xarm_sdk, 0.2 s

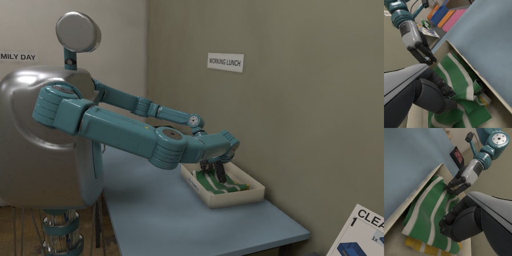R 600 -24 78, 25 5 -97, 2 100 5, 0, tips 13 40 123, 22 48 125, 4 49 125. L 568 123 55, 8 2 -100, -24 97 0, 0, tips 12 -35 125, 21 -49 125, 2 -49 126. Base. Camera 223 -1057 551, 22 94 -24, 97 -22 5
right.set_servo_cartesian([599.6, -24.2, 77.5, 176.8, 14.3, 177.9])
right.set_gripper_position(0)
right.move_thumb(13.4, 39.9, 123.0)
right.move_index(22.1, 48.1, 124.9)
right.move_middle(3.8, 49.0, 125.1)
left.set_servo_cartesian([567.9, 122.9, 55.3, -179.9, 4.8, -166.0])
left.set_gripper_position(0)
left.move_thumb(12.5, -34.6, 124.9)
left.move_index(21.4, -48.7, 125.2)
left.move_middle(1.8, -49.3, 125.8)
base.move(0.0, 0.0, 0.0)

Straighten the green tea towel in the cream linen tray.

right.set_servo_cartesian([599.6, -24.2, 77.4, 176.8, 14.3, 177.9])
right.set_gripper_position(1)
right.move_thumb(13.4, 41.4, 122.0)
right.move_index(22.5, 50.5, 125.0)
right.move_middle(4.2, 49.2, 124.8)
left.set_servo_cartesian([568.6, 122.9, 58.0, -180.0, 4.7, -166.0])
left.move_thumb(18.4, -63.6, 113.3)
left.move_index(19.0, -30.3, 116.7)
left.move_middle(5.0, -40.4, 121.0)
base.move(-0.1, 0.0, 0.0)
